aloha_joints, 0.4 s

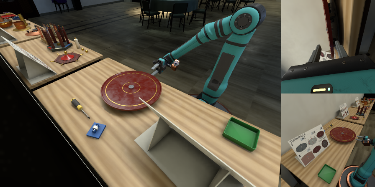R joints 86 -7 143 83 91 130, 305 -349 59, 98 16 -6, -5 -9 -100, 48. Base. Camera 909 251 603, -47 -58 -67, -77 64 -2
[1.508, -0.129, 2.498, 1.457, 1.597, 2.260, 0.43, 0.000, 0.000, 0.000]

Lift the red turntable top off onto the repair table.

[1.506, -0.110, 2.495, 1.475, 1.602, 2.324, 0.43, 0.000, 0.000, 0.000]
